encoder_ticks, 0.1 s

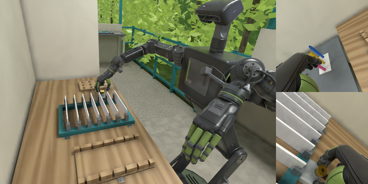R joints 71 88 -87 104 70 -39 25, 448 -457 909, 0 1 -100, 100 1 0, 34, tips 15 24 124, 24 72 126, 7 75 126, -10 41 66, -22 39 60. L joints 106 89 -78 139 78 -92 61, 349 338 1106, 0 0 -100, -97 -25 0, 96, tips 15 12 123, 21 -106 124, 4 -106 125, -13 -107 122, -28 -104 102. Torso joints 435. Base. Camera 667 614 1434, -36 -83 -43, -93 37 7
2854,3054,1056,3236,2849,1601,2331,34,15,24,124,24,72,126,7,75,126,-10,41,66,-22,39,60,3251,3062,1164,3624,2939,1006,2747,96,15,12,123,21,-106,124,4,-106,125,-13,-107,122,-28,-104,102,435,0,0,2048

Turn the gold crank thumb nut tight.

2858,3006,1069,3161,2884,1589,2287,30,15,24,124,24,70,126,6,67,124,-10,41,66,-22,39,60,3251,3062,1164,3623,2938,1006,2747,96,15,12,123,21,-106,124,4,-106,125,-13,-107,122,-28,-104,102,435,0,0,2048
